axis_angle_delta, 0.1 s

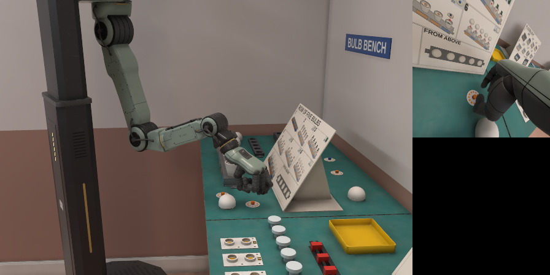R 319 -542 37, 2 -5 -100, 41 -91 5, 9, tips 22 36 129, 24 76 130, 8 52 89, -13 48 80. Base. Camera -460 -1529 593, 50 82 -28, 85 -53 -2

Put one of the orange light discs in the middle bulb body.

position: 0.0 0.0 -1.7; gripper: 1.0; thumb: 0.0 0.0 0.0; index: 0.0 0.1 0.0; middle: 0.0 0.0 0.0; ring: 0.0 0.0 0.0
base: 0.0 0.0 0.0
